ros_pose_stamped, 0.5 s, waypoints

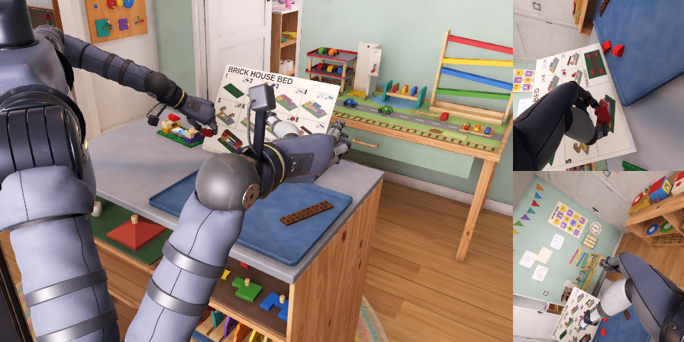R 442 -242 1175, 40 92 3, 90 -39 -19, 96, tips 15 -12 123, 21 106 124, 4 106 125, -13 107 122, -28 104 102. L 494 423 889, 41 44 -80, -73 68 0, 15, tips 15 -25 124, 15 -66 125, 7 -44 63, -10 -42 56, -22 -41 51. Base. Camera 123 -782 1421, 36 80 -47, 92 -40 2
right_pose: {position: {x: 0.4422, y: -0.2421, z: 1.1745}, orientation: {x: -0.617, y: -0.325, z: -0.559, w: 0.449}}
right_gripper: {position: 0.0960}
right_thumb: {thumb_x: 0.0150, thumb_y: -0.0120, thumb_z: 0.1231}
right_index: {index_x: 0.0211, index_y: 0.1056, index_z: 0.1242}
right_middle: {middle_x: 0.0040, middle_y: 0.1063, middle_z: 0.1253}
right_ring: {ring_x: -0.0125, ring_y: 0.1067, ring_z: 0.1216}
right_little: {little_x: -0.0281, little_y: 0.1044, little_z: 0.1022}
left_pose: {position: {x: 0.4940, y: 0.4227, z: 0.8894}, orientation: {x: -0.378, y: 0.871, z: 0.125, w: 0.287}}
left_gripper: {position: 0.0147}
left_thumb: {thumb_x: 0.0154, thumb_y: -0.0255, thumb_z: 0.1241}
left_index: {index_x: 0.0148, index_y: -0.0659, index_z: 0.1252}
left_middle: {middle_x: 0.0068, middle_y: -0.0444, middle_z: 0.0629}
left_ring: {ring_x: -0.0101, ring_y: -0.0424, ring_z: 0.0561}
left_little: {little_x: -0.0218, little_y: -0.0414, little_z: 0.0511}
base: {forward: 0.0000, left: 0.0000, turn_left: 0.000}

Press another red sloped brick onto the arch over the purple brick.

right_pose: {position: {x: 0.4429, y: -0.2424, z: 1.1740}, orientation: {x: -0.617, y: -0.325, z: -0.559, w: 0.449}}
left_pose: {position: {x: 0.5051, y: 0.5770, z: 0.8858}, orientation: {x: -0.234, y: 0.921, z: 0.071, w: 0.304}}
left_gripper: {position: 0.0006}
left_thumb: {thumb_x: 0.0180, thumb_y: -0.0498, thumb_z: 0.1162}
left_index: {index_x: 0.0187, index_y: -0.0420, index_z: 0.1164}
left_middle: {middle_x: 0.0068, middle_y: -0.0445, middle_z: 0.0630}
left_ring: {ring_x: -0.0106, ring_y: -0.0419, ring_z: 0.0566}
left_little: {little_x: -0.0211, little_y: -0.0406, little_z: 0.0517}
base: {forward: 0.0001, left: 0.0000, turn_left: 0.000}
